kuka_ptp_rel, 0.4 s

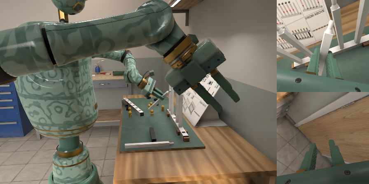R joints 48 86 -35 104 -130 72 113, 510 -520 340, 67 -10 -73, 66 -36 66, 28. L joints 81 41 -109 123 38 -94 95, 494 150 172, 81 -1 -59, -34 -82 -47, 15. Torso joints 416. Base. Camera 319 -891 455, 4 97 -23, 100 -5 -3

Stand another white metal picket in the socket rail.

R: PTP_REL {A1 0.05, A2 0.00, A3 0.04, A4 0.00, A5 0.00, A6 0.09, A7 -0.06}
L: PTP_REL {A1 -8.96, A2 0.82, A3 3.09, A4 -2.54, A5 -26.34, A6 -4.98, A7 25.98}
L: GRIP(0.0)
